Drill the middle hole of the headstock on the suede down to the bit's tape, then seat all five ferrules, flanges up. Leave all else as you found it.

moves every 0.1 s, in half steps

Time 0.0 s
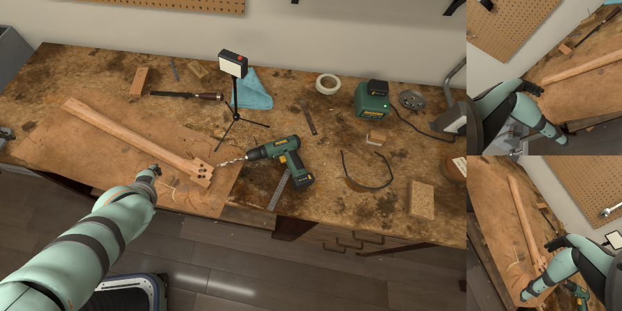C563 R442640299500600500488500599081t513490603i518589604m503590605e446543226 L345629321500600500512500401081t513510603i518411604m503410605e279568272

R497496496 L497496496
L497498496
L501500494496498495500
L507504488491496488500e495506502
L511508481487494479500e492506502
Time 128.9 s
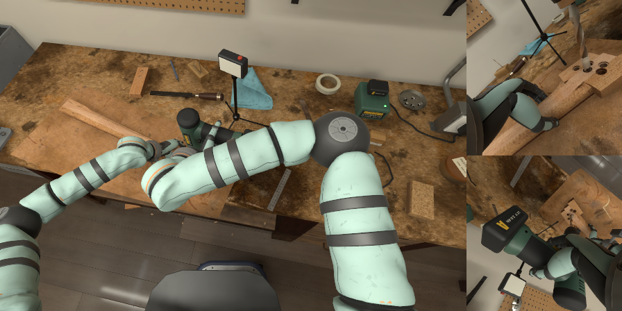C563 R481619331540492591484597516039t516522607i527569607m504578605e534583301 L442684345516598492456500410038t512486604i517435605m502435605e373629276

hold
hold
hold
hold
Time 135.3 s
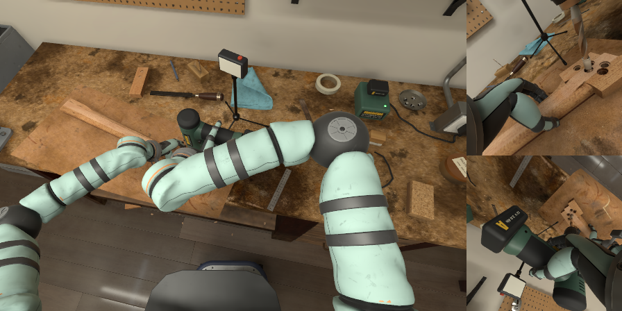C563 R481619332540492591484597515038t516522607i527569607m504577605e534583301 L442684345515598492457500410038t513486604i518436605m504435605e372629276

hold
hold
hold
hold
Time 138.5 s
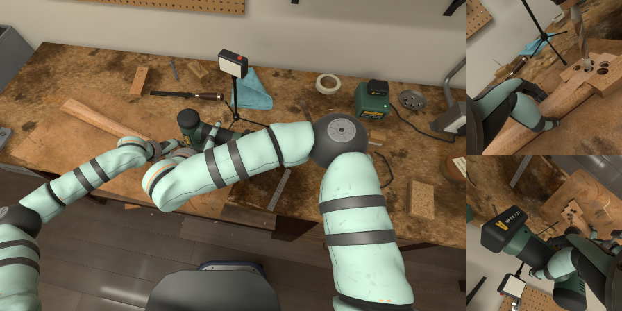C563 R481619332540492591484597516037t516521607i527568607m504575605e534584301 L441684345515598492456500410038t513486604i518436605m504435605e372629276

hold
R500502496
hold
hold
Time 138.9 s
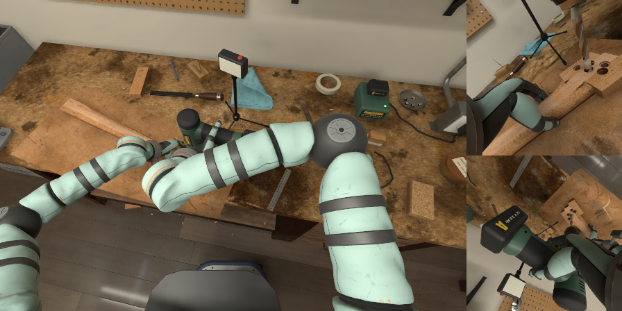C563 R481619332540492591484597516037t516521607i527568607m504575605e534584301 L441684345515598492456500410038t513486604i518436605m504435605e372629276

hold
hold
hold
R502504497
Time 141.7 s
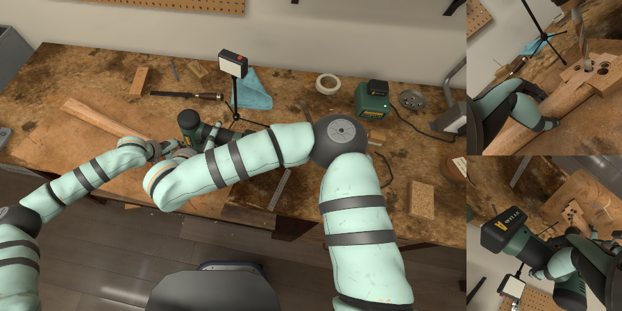C563 R481620332540492591484597516037t516521607i527567607m504574605e534585301 L441684345515598492456500410038t513486604i518436605m504435605e373629276

hold
hold
hold
hold
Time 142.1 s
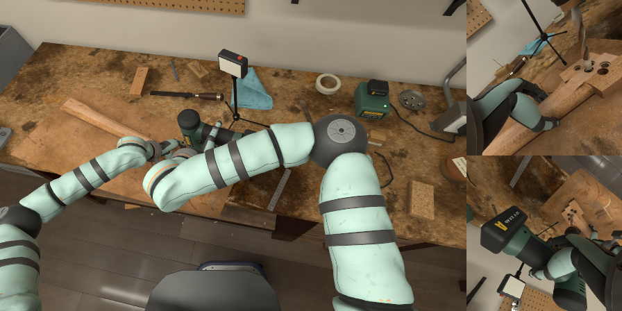C563 R481620332540492591484597516037t516521607i527567607m504574605e534585301 L441684345515598492456500410038t513486604i518436605m504435605e373629276

R500504496
hold
hold
hold
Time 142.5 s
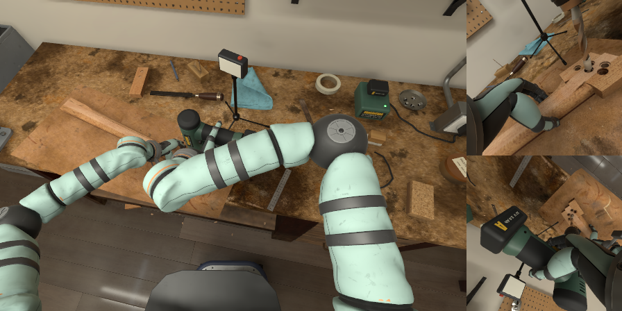C563 R481620332540492591484597516037t516521607i527567607m504574605e534585301 L441684345515598492456500410038t513486604i518436605m504435605e373629276

hold
hold
hold
hold
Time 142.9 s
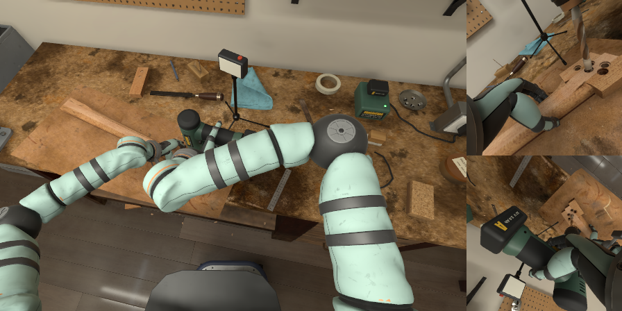C563 R481620332540492591484597516037t516521607i527567607m504574605e534585301 L441684345515598492456500410038t513486604i518436605m504435605e373629276

hold
hold
hold
hold
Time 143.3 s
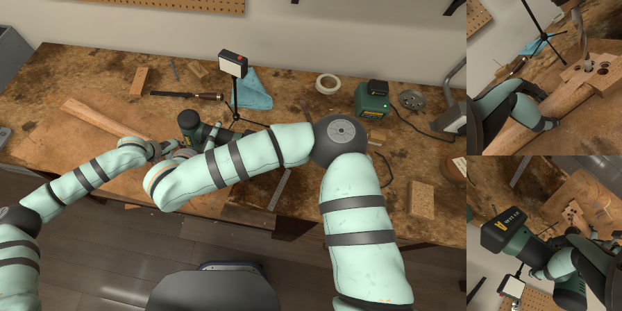C563 R481620332540492591484597516037t516521607i527567607m504574605e534585301 L441684345515598492456500410038t513486604i518436605m504435605e373629276

hold
Rm500490500
Ri492472493m500489500
hold
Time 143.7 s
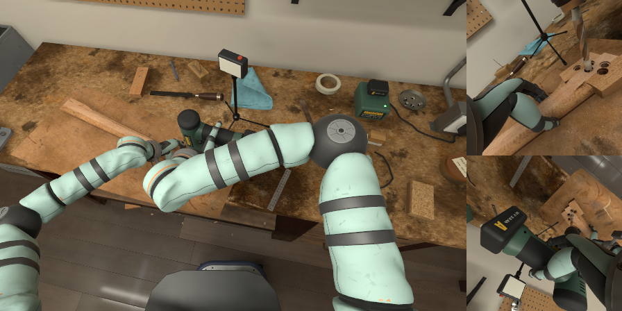C563 R481620332540492591484597516037t516521607i527567607m504574606e534585301 L442684345515598492456500410038t513486604i518436605m504435605e373629276

hold
Ri493471493
Rm499490499
hold
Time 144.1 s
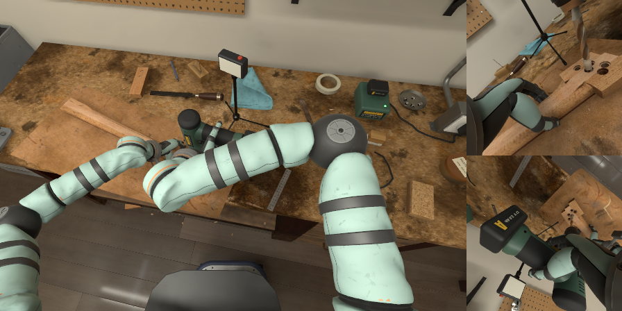C563 R481620332540492591484597516037t517520607i529567606m504573606e534585301 L441684345515598492456500410038t513486604i518436605m504435605e373629276

hold
R500502496
hold
hold
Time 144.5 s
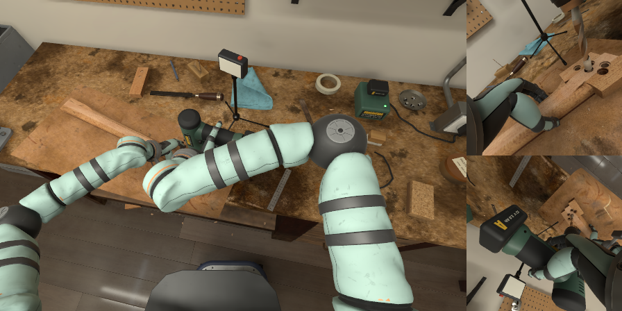C563 R481620332540492591484597516036t517520607i529566606m504572605e534585301 L441684345515598492456500410038t513486604i518436605m504435605e372629276

hold
hold
hold
hold
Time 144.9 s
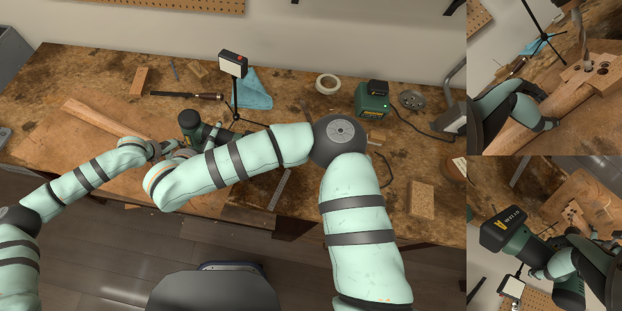C563 R481620332540492591484597516036t517520607i529566606m504572605e534585301 L441684345515598492456500410038t513486604i518436605m504435605e372629276

hold
hold
hold
hold
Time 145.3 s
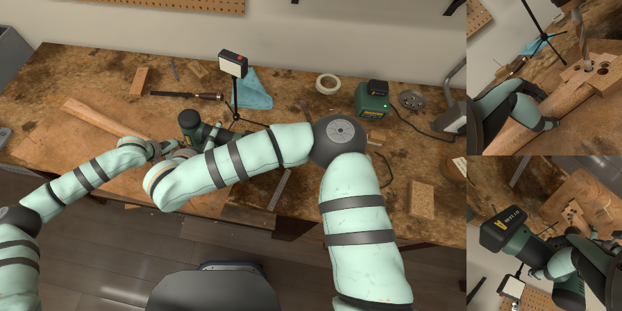C563 R481620332540492591484597516036t517520607i529566606m504572605e534585301 L441684345515598492456500410038t513486604i518436605m504435605e372629276

hold
hold
hold
hold
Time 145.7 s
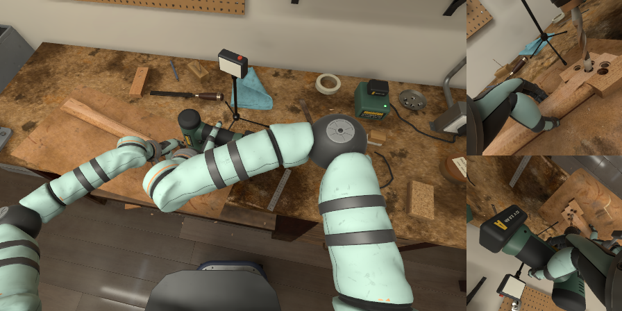C563 R481620332540492591484597516036t517520607i529566606m504572605e534585301 L441684345515598492456500410038t513486604i518436605m504435605e372629276

hold
hold
hold
hold
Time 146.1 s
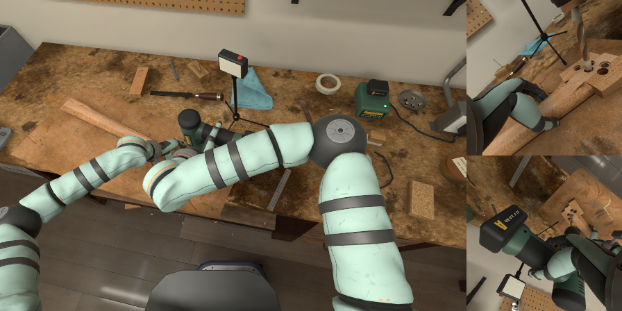C563 R481620332540492591484597516036t517520607i529566606m504572605e534585301 L441684345515598492456500410038t513486604i518436605m504435605e372629276

hold
hold
hold
hold
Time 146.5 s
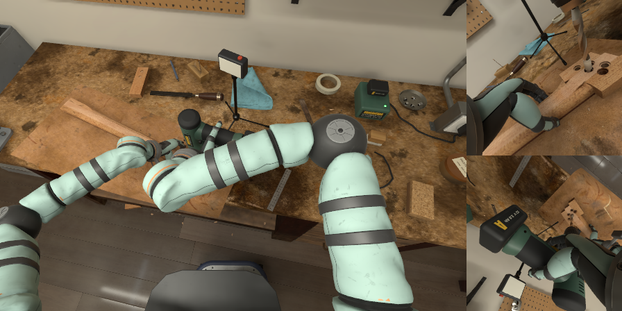C563 R481620332540492591484597516036t517520607i529566606m504572605e534585301 L441684345515598492456500410038t513486604i518436605m504435605e372629276

Lt507467489i498523493
hold
hold
hold
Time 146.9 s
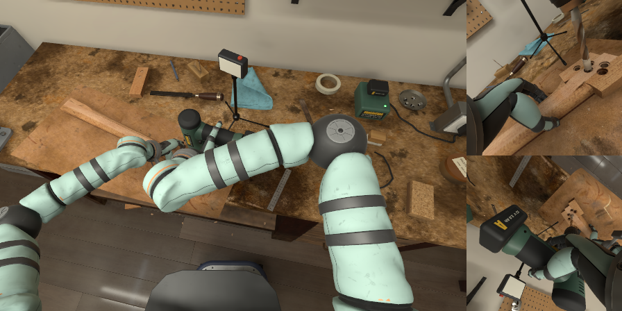C563 R481620332540492591484597516036t517520607i529566606m504572605e534585301 L442684345515598492456500410038t513486604i516436605m504435605e373629276

hold
hold
hold
hold
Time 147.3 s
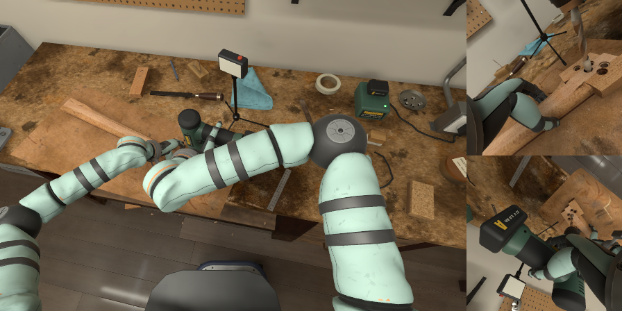C563 R481620332540492591484597516036t517520607i529566606m504572605e534585301 L442684345515598492456500410038t513486604i516436605m504435605e373629276

hold
hold
hold
hold
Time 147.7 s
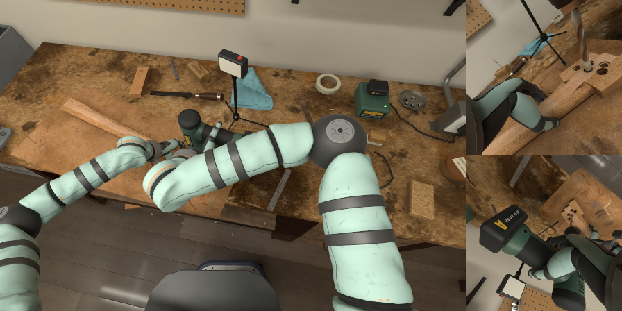C563 R481620332540492591484597516036t517520607i529567606m504572605e534585301 L442684345515598492456500410038t513486604i516436605m504435605e372629276

hold
hold
hold
hold
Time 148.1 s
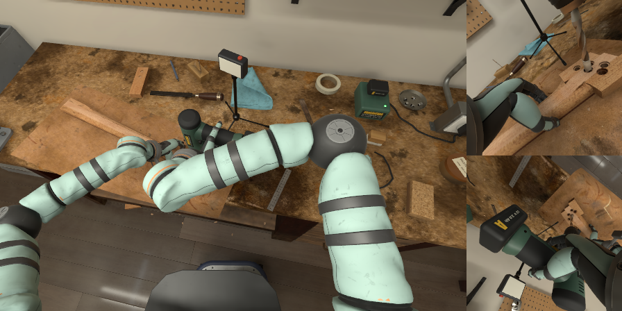C563 R481620332540492591484597516036t517520607i529567606m504572605e534585301 L442684345515598492456500410038t513486604i516436605m504435605e372629276

hold
Lt506467489i500522494
hold
hold
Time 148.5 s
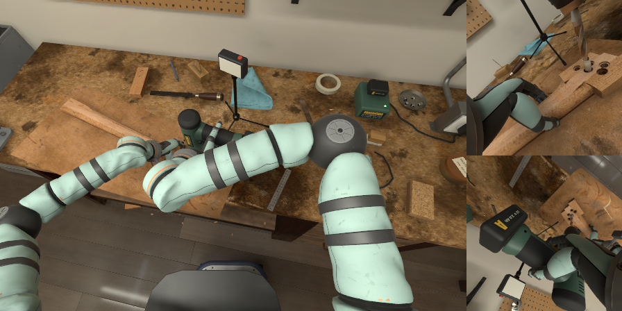C563 R481620332540492591484597516036t517520607i529567606m504572605e534585301 L442684345515598492456500410038t513486604i516436605m504435605e372629276

hold
hold
hold
hold
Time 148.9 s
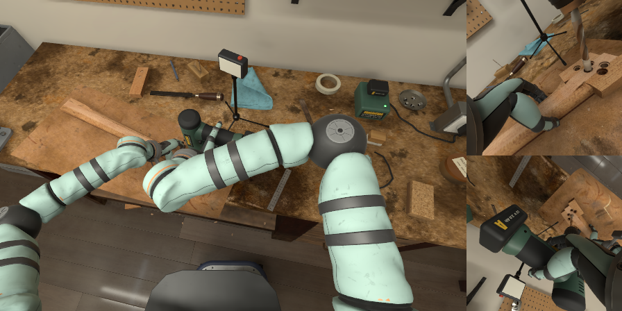C563 R481620332540492591484597516036t517520607i529567606m504572605e534585301 L442684345515598492456500410038t513486604i516436605m504435605e372629276

hold
hold
Rm499498500
Rm499488500
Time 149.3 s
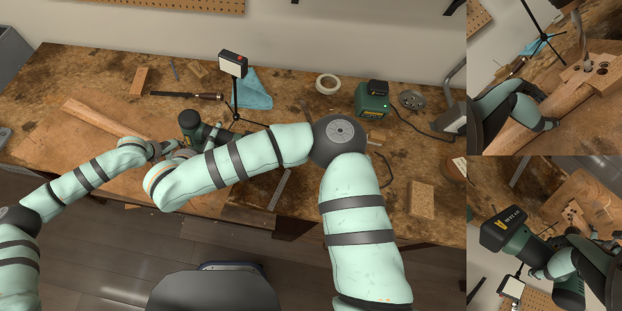C563 R481620332540492591484597516037t517521607i529567606m504573605e534585301 L442684345515598492456500410038t513486604i516436605m504435605e372629276

hold
Rm499487499
Rm499489499
hold
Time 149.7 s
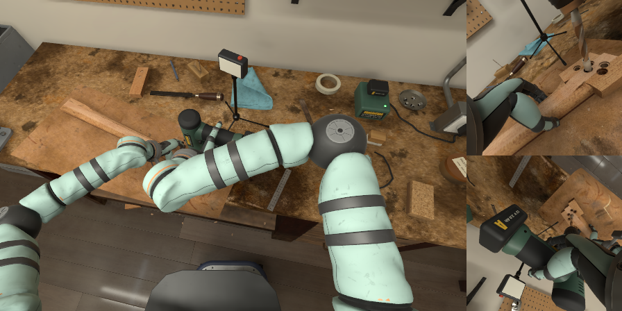C563 R481620332540492591484597516036t517520607i529566606m505571606e534585301 L442684345516598492456500410038t513486604i516436605m504435605e372629276

hold
hold
hold
Lt505467489i501522494
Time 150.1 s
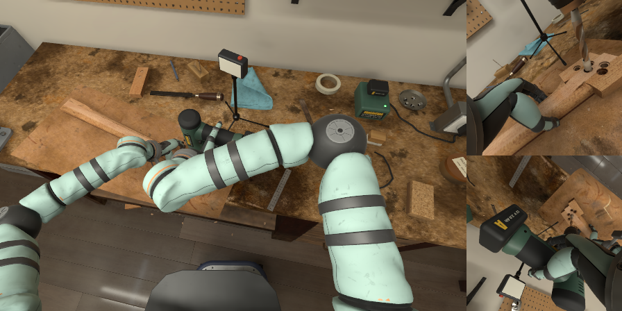C563 R481620332540492591484597516036t517520607i529567606m505571606e534585301 L442684345516598492456500410038t513486604i516436605m504435605e372629276

R500502496
hold
hold
hold
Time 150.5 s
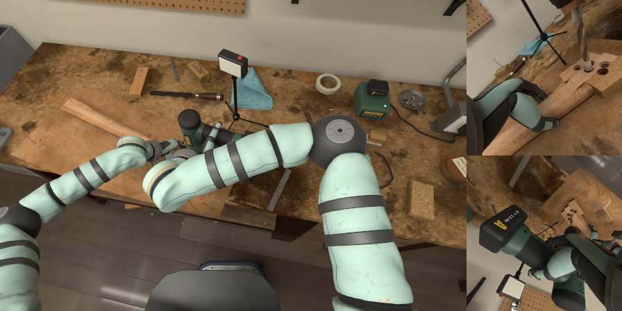C563 R481620332540492591484597516036t517520607i529566606m505571606e534585301 L442684345515598492456500410038t513486604i518436605m504435605e373629276

hold
hold
hold
hold
